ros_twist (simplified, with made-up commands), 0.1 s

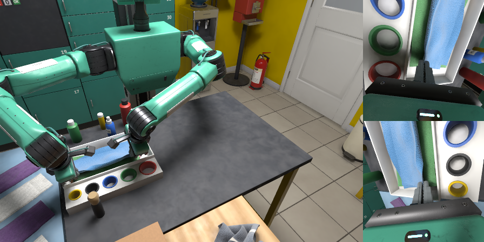R 524 -437 63, -38 13 -92, 92 3 -38, 3. L 519 -234 60, -37 -15 -92, -93 -2 37, 2. Base. Camera 1124 -344 667, -70 37 -61, 46 89 1

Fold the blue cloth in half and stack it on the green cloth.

right_twist: {linear: {x: 0.010, y: 0.000, z: -0.015}, angular: {x: 0.00, y: 0.01, z: -0.03}}
right_gripper: {position: 0.005}
left_twist: {linear: {x: 0.025, y: 0.004, z: -0.010}, angular: {x: 0.01, y: 0.00, z: -0.04}}
left_gripper: {position: 0.000}
cmd_vel: {linear: {x: 0.000, y: 0.000}, angular: {z: 0.00}}
